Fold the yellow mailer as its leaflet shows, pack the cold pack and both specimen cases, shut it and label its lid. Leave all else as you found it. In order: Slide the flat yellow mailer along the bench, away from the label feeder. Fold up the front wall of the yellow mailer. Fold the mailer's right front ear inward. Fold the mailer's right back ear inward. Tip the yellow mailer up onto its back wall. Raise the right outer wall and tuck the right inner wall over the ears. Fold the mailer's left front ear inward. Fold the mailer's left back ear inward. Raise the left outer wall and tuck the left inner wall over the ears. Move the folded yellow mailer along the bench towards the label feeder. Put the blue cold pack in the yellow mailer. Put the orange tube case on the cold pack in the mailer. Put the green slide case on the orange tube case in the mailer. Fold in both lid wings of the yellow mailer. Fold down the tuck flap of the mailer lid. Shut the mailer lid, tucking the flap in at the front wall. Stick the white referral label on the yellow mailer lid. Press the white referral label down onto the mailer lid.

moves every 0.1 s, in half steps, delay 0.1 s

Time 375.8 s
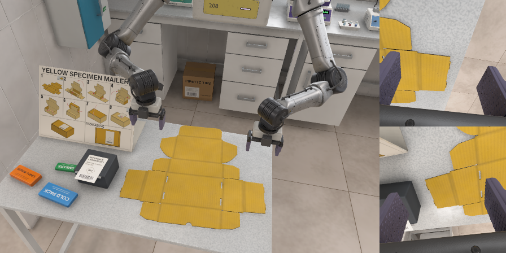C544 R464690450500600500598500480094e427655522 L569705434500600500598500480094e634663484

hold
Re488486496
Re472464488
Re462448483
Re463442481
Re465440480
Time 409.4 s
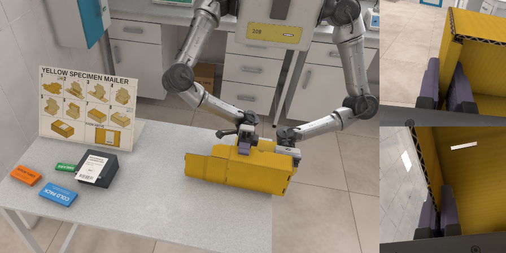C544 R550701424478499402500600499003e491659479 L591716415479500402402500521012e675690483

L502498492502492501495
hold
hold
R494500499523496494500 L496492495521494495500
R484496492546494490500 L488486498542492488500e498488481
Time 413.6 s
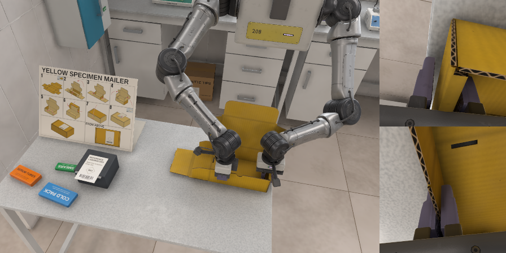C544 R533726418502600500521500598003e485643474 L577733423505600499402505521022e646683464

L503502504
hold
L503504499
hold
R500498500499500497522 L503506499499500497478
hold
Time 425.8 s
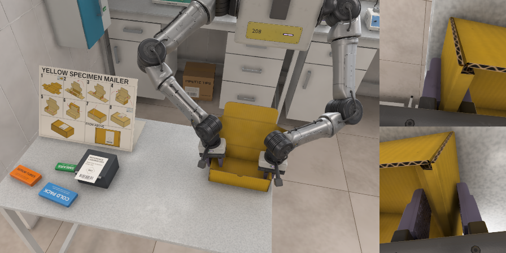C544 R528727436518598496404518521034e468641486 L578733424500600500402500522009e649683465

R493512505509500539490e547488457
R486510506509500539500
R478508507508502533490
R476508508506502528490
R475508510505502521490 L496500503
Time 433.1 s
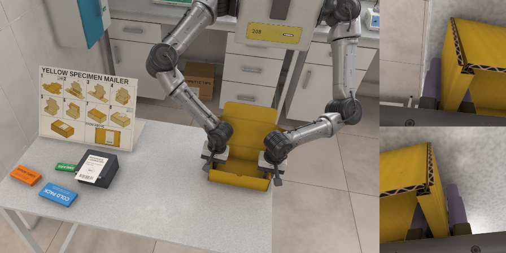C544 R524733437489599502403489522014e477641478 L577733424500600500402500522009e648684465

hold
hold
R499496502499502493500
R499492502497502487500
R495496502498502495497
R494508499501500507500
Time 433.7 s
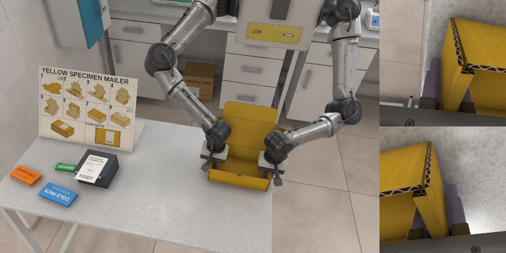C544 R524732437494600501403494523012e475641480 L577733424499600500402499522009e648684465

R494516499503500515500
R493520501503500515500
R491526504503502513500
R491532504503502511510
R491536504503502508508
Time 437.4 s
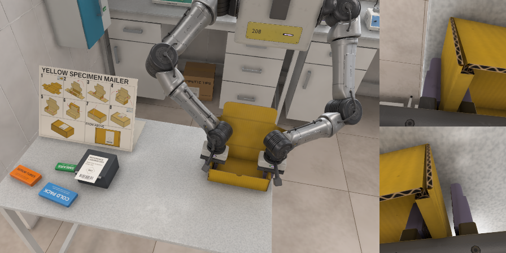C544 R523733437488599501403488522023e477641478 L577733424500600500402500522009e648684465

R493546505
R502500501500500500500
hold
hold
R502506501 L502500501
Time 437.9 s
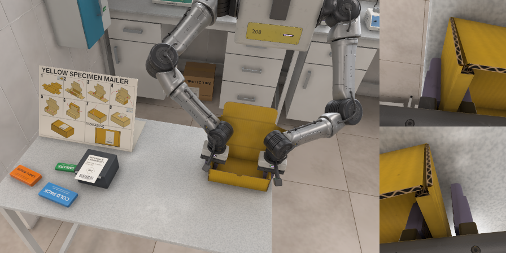C544 R523733437487599502403487522022e477641478 L577733424500600500402500522009e648684465

hold
R502504501500500500494
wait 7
R499506502499500502497
hold
hold
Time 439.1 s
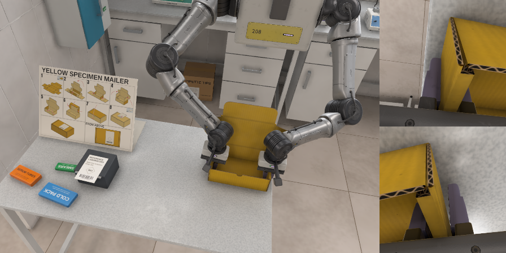C544 R524733436488599502403488522017e477641478 L577733424500600500402500521009e649684465

hold
R496506503501502503497
hold
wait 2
R499498502499500493500
R499492502497502485500
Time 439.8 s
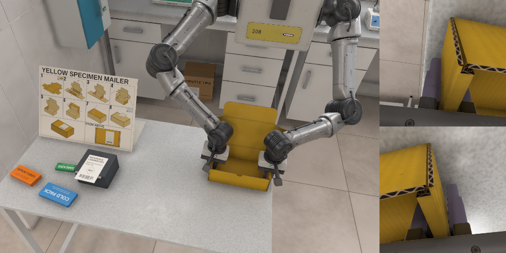C544 R524733436489599502403489522014e477641478 L577733424500600500402500522009e649684465

R496496503499502493500
R493506501501502507497
R494514499503500515500
R491520500503500515500
R492526503503502511508
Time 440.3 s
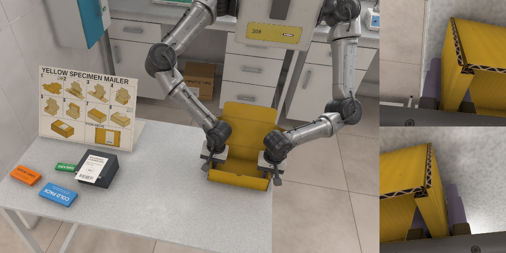C544 R524733437490600502403490522014e476641479 L577733424500600500402500522009e648684465

R490532502502502510510
R489536503503502511509
R489540503
R492542503
hold
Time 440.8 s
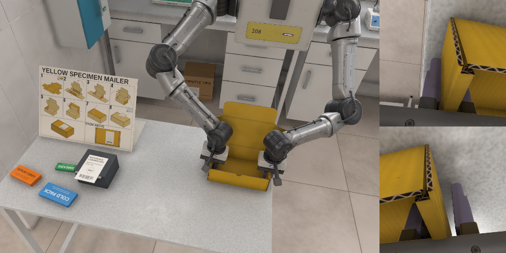C544 R523733437487599502403487522024e477641478 L577733424500600500402500522009e649684465

hold
R495542502
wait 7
R495540502503502499500
R499528502501502494500
R502516501499502488500
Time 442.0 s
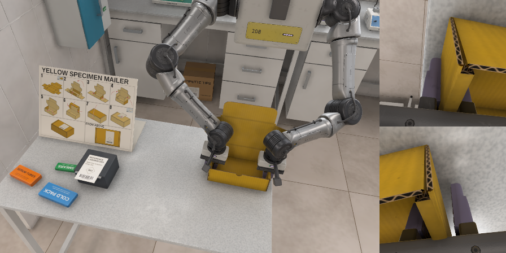C544 R523733437487599502403487522022e477642478 L577733424500600500402500522009e649684465

R504510502499502484500
R502506501498502483500
hold
R495508502500502496500
R495508502
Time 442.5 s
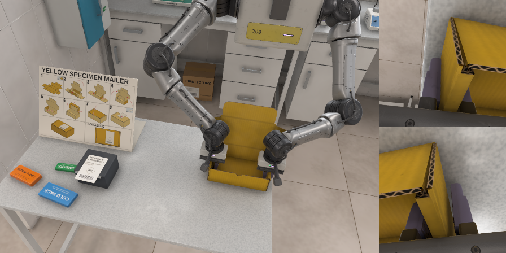C544 R525733436498600500403498523022e474642481 L577733424500600500402500522009e648684465

hold
L503500499500500500508
L502494501501500498500
L500490500501502494500
L502498501500502491500
L503510499498500490500
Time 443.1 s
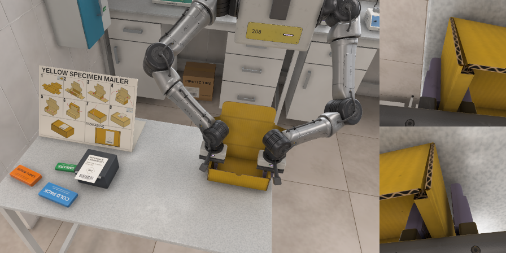C544 R524733436498600500403498523022e473642481 L577731424502600500402502522009e648683464

L504520500499500488500
L506522501498500486500
L506522501497500487508
L506526501498500490511
L506532501
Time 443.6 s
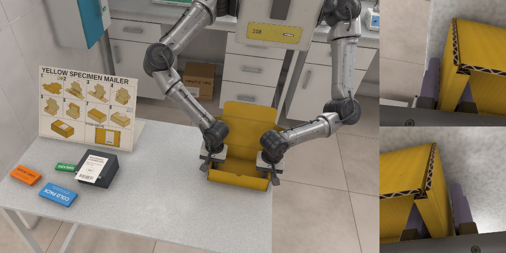C544 R525733436499600500403499523022e474642481 L577733424507600498403507522012e646683464

L504534500
L504536502
L504538502
hold
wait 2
L504536502
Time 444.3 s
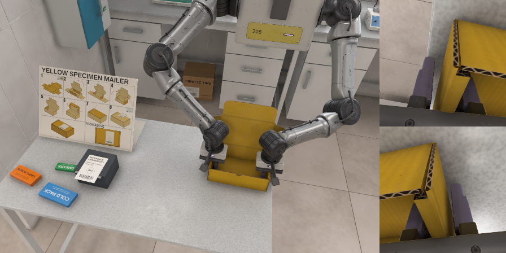C544 R525733436499600500403499523022e473642482 L578733424509600497403509522022e646683464

L501524503504500502500
L498512504505500507500
L498506504506500510500
L498502504505500512500
L499502502
hold
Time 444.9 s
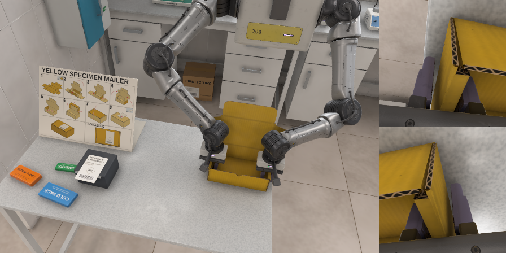C544 R525733436499600500403499523022e474642481 L577733424502600500402502522022e647684464

hold
R495508502501500498478 L499502502500500500478
hold
hold
hold
hold
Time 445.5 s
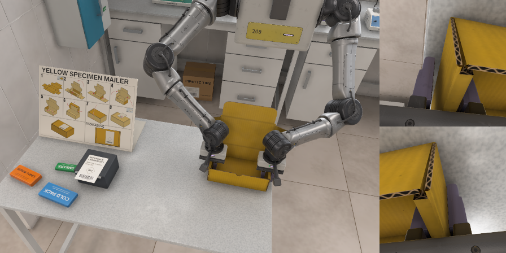C544 R524733436499600500403499523012e473642481 L577733424501600500402501522020e648683464

hold
hold
hold
R498506504500500500500 L498500504
R488496510500498500500e492488503 L491490513502498501500
R477484518500496500500 L480478526502496501500
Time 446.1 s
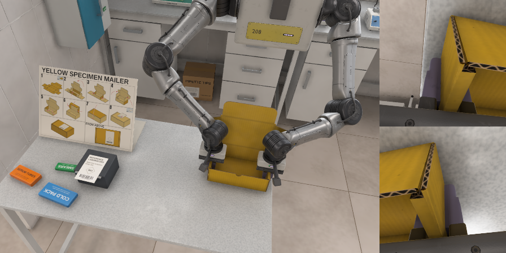C544 R524733436499600500403500522009e473642482 L577733424501600500402501522009e648683465

R466476523500494500500 L469476534500494500500
R462480521501492503500 L466480534500492500500
R464490522501492503500 L467488537502492501500
R468498524502492501500 L472494537502492501500
R477500518 L480498526
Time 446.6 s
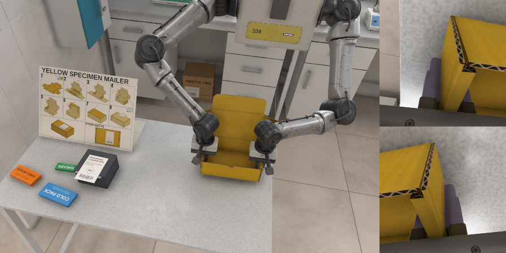C544 R516729442500600500401500516009e466637487 L569728433501600501401501516009e644685466

L491500509499498502500
R499500497499500502500
hold
R500502500
hold
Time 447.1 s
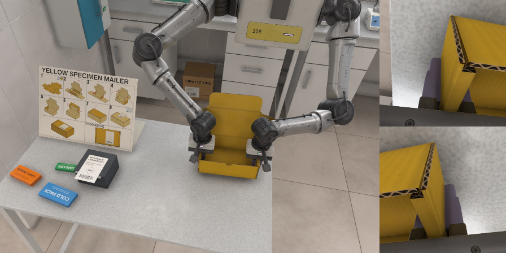C544 R514728443500600500401500515009e463637489 L568728436501600500401501514009e642686467

B500495503
B500486508
B500476515
B500466521
B499457527
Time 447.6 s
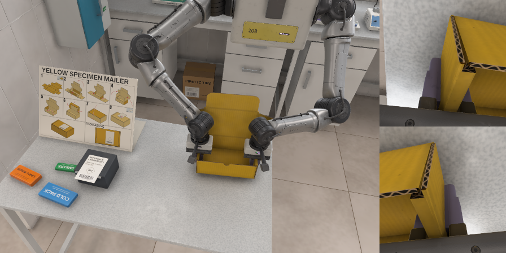C544 R511729443500600500401500512009e460637487 L565728436501600500401501512009e639686470

B498448532
B497442536
B495436539
B492432541
B490430543
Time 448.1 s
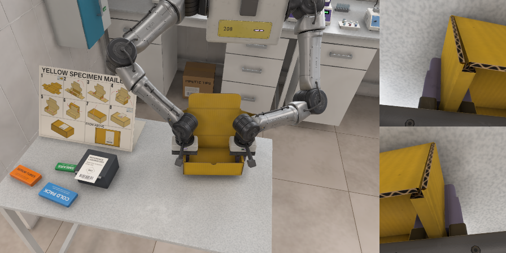C544 R496728440500600500400500499009e442637478 L550728441501600500400501499009e622686482

B488429544
B486430544
B484433542
B483437540
B482442537
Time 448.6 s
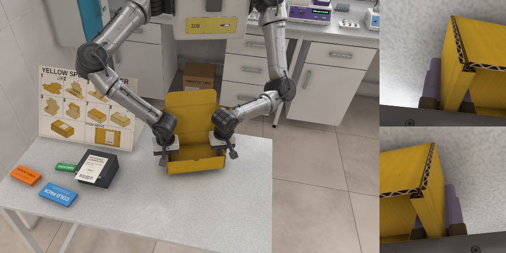C544 R479728440500600500401500484009e419637469 L532728449501600501401501484009e596686500

B483449533
B484457528
B486465523
B489474518
B493483512
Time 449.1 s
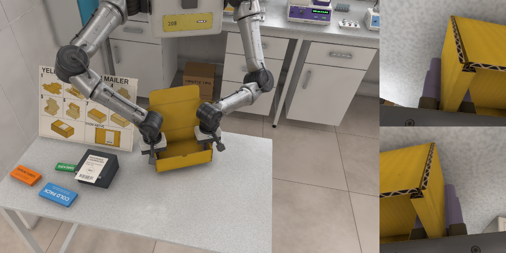C544 R468729442500600500404500474009e404637464 L520728457501600501404501473009e577686515

hold
hold
hold
hold
hold
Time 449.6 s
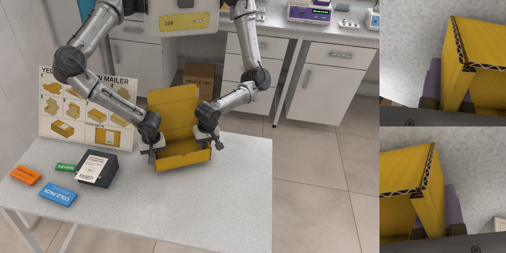C544 R467729442500600500404500472009e402637463 L519728457501600501404501472009e574686517

hold
hold
hold
R500512500500500500500 L500510500
R500522500 L500522500
R499526502 L499524502
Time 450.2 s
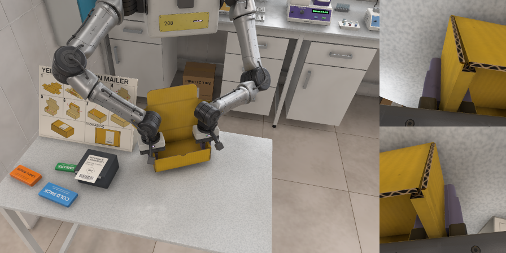C544 R467729442500600500404500472009e402637463 L519729457501600500404501472009e573686517

R500520500500500500515 L500520500500500500515
L500510500
hold
R500506500
hold
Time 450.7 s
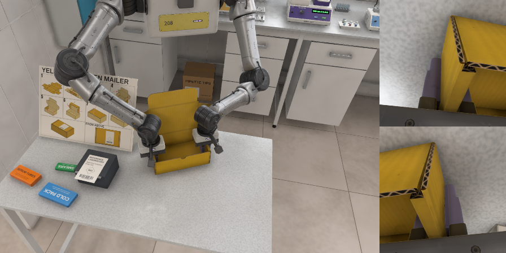C544 R467733442500600500404500472013e403639463 L519733457500600500404501472009e573686518

hold
hold
hold
R500460500 L501464498
R501416498 L501428498
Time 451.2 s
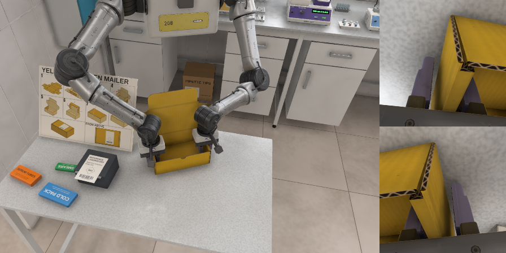C544 R467732442500600500404500472024e403639463 L519732457501600501404501472024e573686518

R500386491 L501406494
R493392487500504500500e470438501 L501408494500496500506
R459414474500524500500e456446511 L505408498501482503500e522466471
R422442455502546501500e440462525 L511410501502464505500e538454466
R397466442502564501500e435478534 L517424502501446507500e549452471
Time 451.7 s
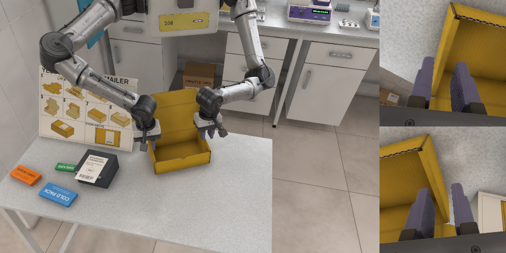C544 R462708438500600499401500483024e395626463 L520709457499600500407499464024e576681513

R392482442500570500540e441488535 L521440504500434509500e550456481
R396492449500574500540e450494532 L521448507502428510500e554456487
R406498456500574500540e460498529 L523448507502426510500e554452487
R419500461500574500540e470500523 L521450507502426510500e555450490
R425502466500574500540e477500519 L519452512502426510500e552452495
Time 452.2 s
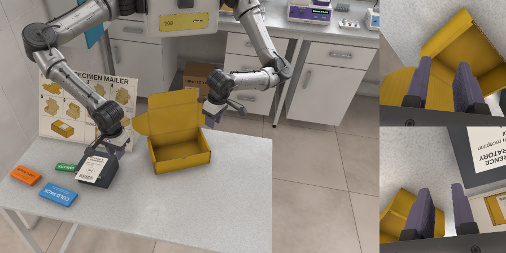C544 R436704425500600500411500545028e381623472 L525693458492600498444493418030e590669508

R428504470500574500540 L513456527501426512500e541472508
R429504472500574500540 L505460543501426512500e537482515
R429504472500574500534 L497470566503426511500e532498521
R430504471502574501500 L489478582502430510500e530496520
R426508469502574501500 L484492588501446507500e519506521
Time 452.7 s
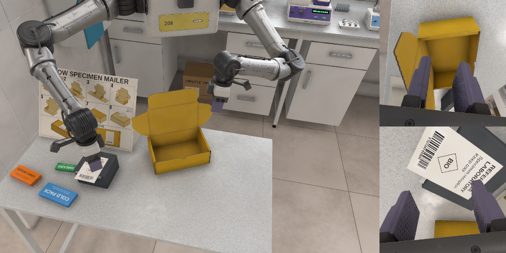C544 R417705417501600500458500591070e375623476 L526683469486599491506492401030e601662510

R420514468500574500500 L482498578502464505500e515504514
R408524464499572502500 L489504548e505504507
R401532460499566502500 L495502518502494501500e502500501
R400542458500558500500
R407546463500548500500 L500500500500500500500
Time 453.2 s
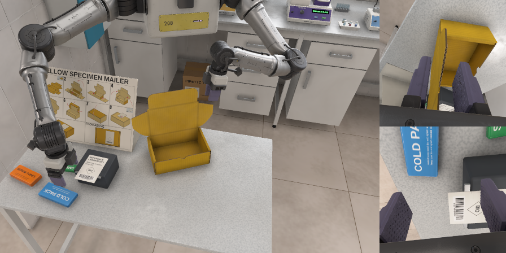C544 R395711407500600500520500598085e375626477 L523683482485598488529493405030e604662513

R441532479499528502500 L500500500
R477514493499510502500
R499502497
hold
hold
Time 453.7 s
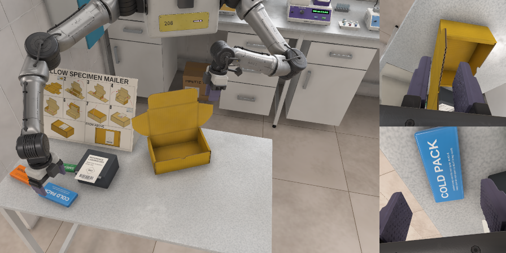C544 R384716403500600500538500593085e378632475 L524683482485598488529493405030e604662513

hold
hold
R503498499
hold
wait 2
R500530500
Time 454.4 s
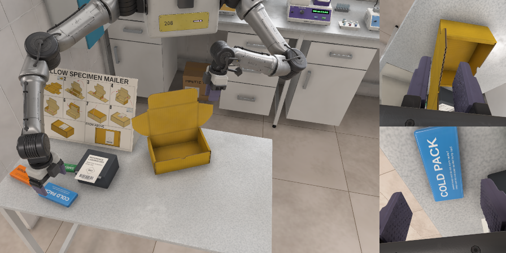C544 R385716403500600500537500593085e378632475 L523683482485598488529493404030e604662513

R500560500
R503574504
R503568504498500499486
R500556500
R498544499
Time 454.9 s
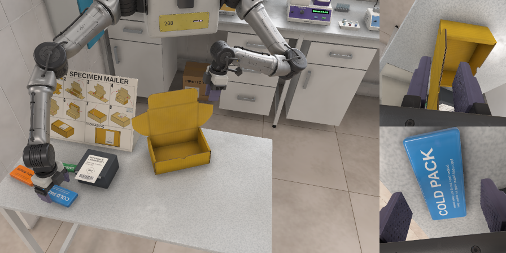C544 R385729404500600500537500593085e384641473 L524683482485598488529493404030e604662513

R500524500
hold
hold
R500500500500500500484
R500500500
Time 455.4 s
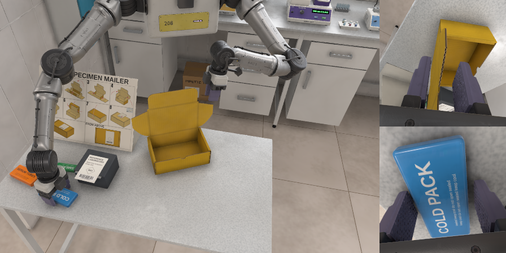C544 R385735404500600500537500593071e388645473 L523683482485598488529493404030e604662513

hold
hold
hold
hold
R500456500e473458500
R500410500
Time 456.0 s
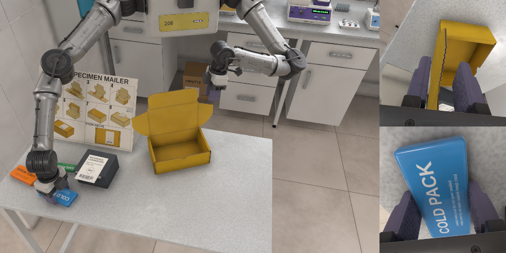C544 R385735404500600500537500593058e388645473 L524683482485598488529493404030e604662513

R495384497
R502388501
R534404513502494501500
R568424526502486501500
R600456538500478500500e481464511
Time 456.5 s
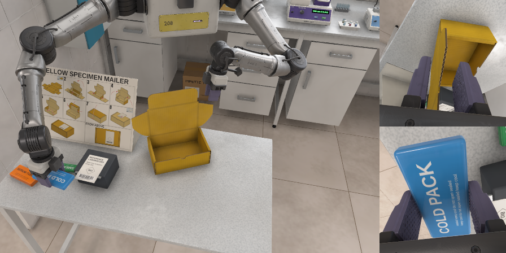C544 R389708405500600500534500594058e375628477 L523683482485598488529493404030e604662513

R620484546501474498500e498478499
R629500551501470498500e510490489
R632502550501470498500e517498484
R630500549500472500500e525498477
R629498551500472500500
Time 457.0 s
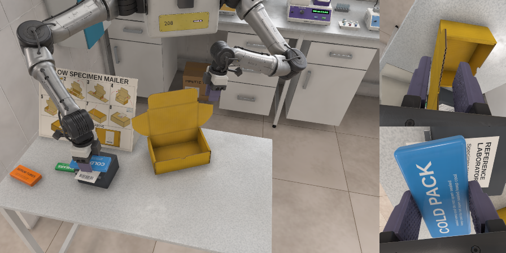C544 R420705417500600500511500599058e375623476 L524683482485598488529493404030e604662513

R629500551500472500500
R629502551501474498500
R625504551501476498500e559504460
R619506552500478500500
R615510557500482500500
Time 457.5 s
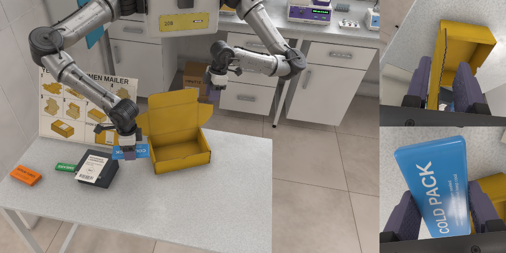C544 R453705431500600499488501599058e386624468 L523683482485598488529493404030e604662513

R611512559502486501500
R608514560503488499500
R608514558501488498500e581516470
R609514559500488500500
R600512554500490500500
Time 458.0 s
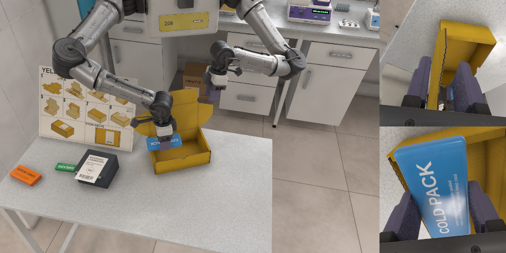C544 R481709446500600500475500597058e405628459 L523683482485598488529493404030e604662513

R565508536500494500500
R523502512
hold
hold
R500500500
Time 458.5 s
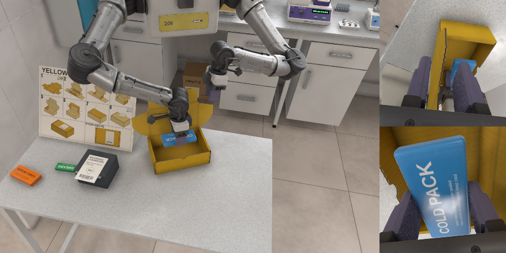C544 R492710452500600500472500596058e418631457 L523683482485598488529493404030e604662513

hold
R500520500
R500554500
R502584501
R502592501
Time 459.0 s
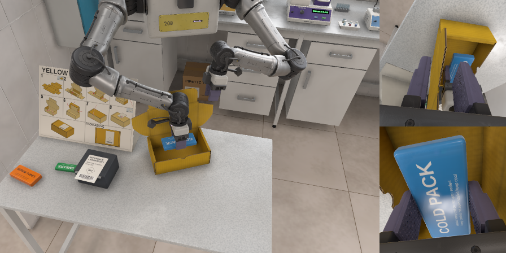C544 R492717452500600500472500596058e418634457 L523683482485598488529493404030e604662513

R500580500e520544510
R500560500e516530508
R501534498498500499516e509516505
R500514500
R498502499
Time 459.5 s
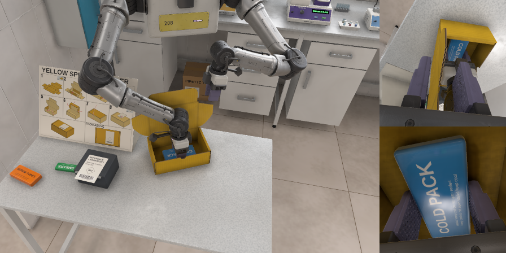C544 R492734452500600500472500596058e423645459 L524683482485598488529493404030e604662513

hold
hold
hold
hold
hold
R501456498
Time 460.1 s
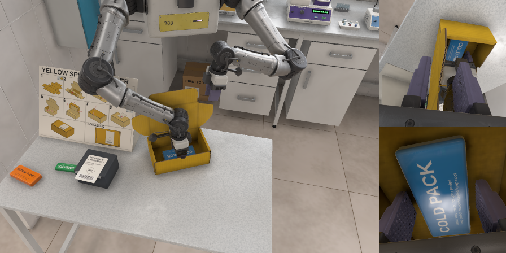C544 R492734452500600499472500596074e423645459 L523683482485598488529493404030e604662513

R502410496
R501386494
R493392492e472432488
R460416477503504499500e449440498
R421442457502508501500e422452512
